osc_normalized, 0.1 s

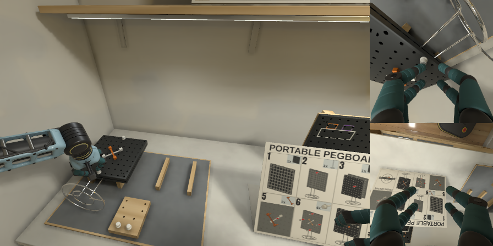R 380 -216 1155, 32 11 -94, -32 95 0, 55, tips 19 -36 131, 19 35 131, -19 36 131, -19 -36 131. L 425 514 990, 27 36 -90, -83 56 -3, 22, tips 19 20 131, 19 -18 130, -19 -20 131, -19 20 131. Base. Head 21 34. Camera 132 28 1487, 77 30 -56, 36 -93 0

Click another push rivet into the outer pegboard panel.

[0.000, 0.000, 0.000, 0.000, 0.000, 0.000, 0.01, 0.000, 0.000, 0.000, 0.000, 0.000, 0.000, 0.000, 0.000, 0.000, 0.000, 0.000, 0.000, -0.001, 0.000, 0.027, 0.000, 0.000, 0.000, 0.50, 0.000, 0.000, 0.000, 0.000, 0.000, 0.000, 0.000, 0.000, 0.000, 0.000, 0.000, 0.000, 0.000, 0.000, 0.000, 0.000, 0.000]
